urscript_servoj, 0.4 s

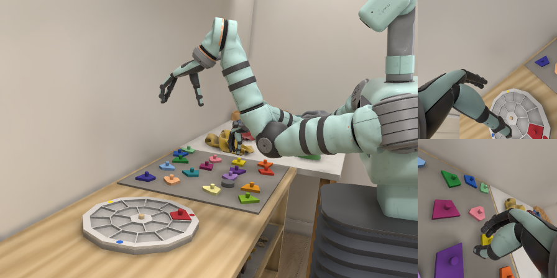R joints 25 53 -10 110 66 -127 119, 488 -414 82, 0 0 -100, 61 -80 0, 26, tips 13 20 105, 20 58 105, 5 59 106. L joints 79 -15 16 89 40 -155 70, 575 52 327, 0 0 -100, -100 0 0, 81, tips 13 10 103, 18 -89 104, 3 -89 105. Torso joints 236. Base. Camera 278 1117 504, 19 -95 -24, -97 -22 8
servoj([0.4352, 0.9182, -0.1810, 1.9277, 1.1498, -2.2115, 2.0710]) # right
rq_move(172) # right
set_thumb([0.013, 0.020, 0.105]) # right
set_index([0.020, 0.058, 0.105]) # right
set_middle([0.005, 0.059, 0.106]) # right
servoj([1.3860, -0.2592, 0.2815, 1.5518, 0.7054, -2.7101, 1.2185]) # left
rq_move(0) # left
set_thumb([0.013, 0.010, 0.103]) # left
set_index([0.018, -0.089, 0.104]) # left
set_middle([0.003, -0.089, 0.105]) # left
set_torso([0.236])
set_base([0.000, 0.000, 0.0000])

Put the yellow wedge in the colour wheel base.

servoj([0.3453, 0.9753, -0.1222, 1.7902, 1.0418, -2.0110, 1.9715]) # right
set_thumb([0.013, 0.019, 0.105]) # right
servoj([1.3857, -0.2580, 0.2820, 1.5515, 0.7059, -2.7098, 1.2177]) # left
